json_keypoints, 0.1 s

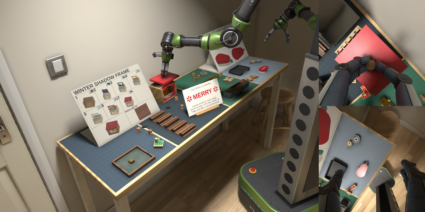R 501 -256 1016, 13 0 -99, -51 -86 -6, 126, tips 0 -75 146, 12 74 147, -12 74 147. L 505 594 968, 4 20 -98, 90 -43 -5, 11, tips 0 14 145, 12 -12 147, -12 -15 146. Base. Camera -852 1083 1590, 82 -26 -51, -36 -93 -9
{"right": {"points": [486.2, -255.9, 1134.6, 538.3, -193.4, 1020.0, 464.3, -319.1, 1011.0], "thumb": [0.0, -74.8, 145.6], "index": [11.5, 73.6, 146.7], "middle": [-11.5, 73.6, 146.7]}, "left": {"points": [499.5, 570.0, 1085.5, 518.6, 587.7, 967.3, 490.8, 600.9, 968.8], "thumb": [0.0, 14.2, 144.7], "index": [11.5, -12.5, 146.6], "middle": [-11.5, -14.8, 146.3]}, "base": [0.0, 0.0, 0.000]}

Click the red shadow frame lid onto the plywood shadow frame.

{"right": {"points": [485.9, -256.0, 1134.6, 538.1, -193.4, 1020.2, 464.1, -319.0, 1011.0]}, "left": {"points": [498.0, 575.2, 1082.4, 510.2, 595.9, 964.4, 492.2, 604.4, 965.7], "thumb": [0.0, -1.3, 137.6], "index": [11.5, 1.5, 140.6], "middle": [-11.5, -0.8, 140.4]}, "base": [0.1, -0.1, 0.000]}
